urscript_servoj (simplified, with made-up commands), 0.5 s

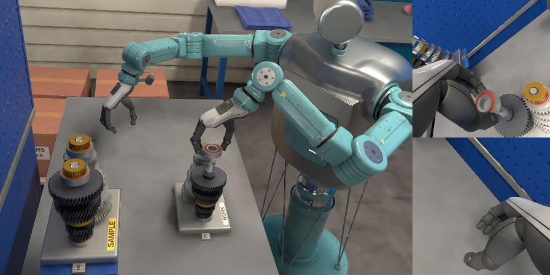R joints 88 49 -65 77 69 -77 39, 636 -335 113, -18 19 -96, 96 -19 -22, 47, tips 14 16 124, 21 77 125, 4 78 125. L joints 98 18 -59 90 59 -93 41, 594 47 257, 0 0 -100, -94 34 0, 41, tips 15 -19 124, 21 -75 125, 4 -75 124. Torso joints 219. Base. Camera 1175 693 879, -54 -62 -57, -79 60 10
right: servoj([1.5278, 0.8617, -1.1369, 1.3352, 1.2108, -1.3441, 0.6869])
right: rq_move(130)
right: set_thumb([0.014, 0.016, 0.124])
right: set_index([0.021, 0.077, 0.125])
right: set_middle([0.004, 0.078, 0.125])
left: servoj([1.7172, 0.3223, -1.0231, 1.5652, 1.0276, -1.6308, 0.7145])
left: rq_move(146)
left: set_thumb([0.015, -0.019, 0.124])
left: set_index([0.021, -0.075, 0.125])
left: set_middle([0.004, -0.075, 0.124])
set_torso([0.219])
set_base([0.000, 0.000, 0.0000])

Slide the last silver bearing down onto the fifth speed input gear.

right: servoj([1.5067, 0.7850, -1.2001, 0.9618, 1.1101, -1.0858, 0.4938])
right: rq_move(131)
right: set_thumb([0.015, 0.016, 0.124])
right: set_index([0.021, 0.077, 0.126])
left: servoj([1.7197, 0.3220, -1.0219, 1.5651, 1.0290, -1.6331, 0.7145])
left: rq_move(186)
left: set_thumb([0.017, -0.049, 0.115])
left: set_index([0.020, -0.056, 0.121])
left: set_middle([0.005, -0.063, 0.121])
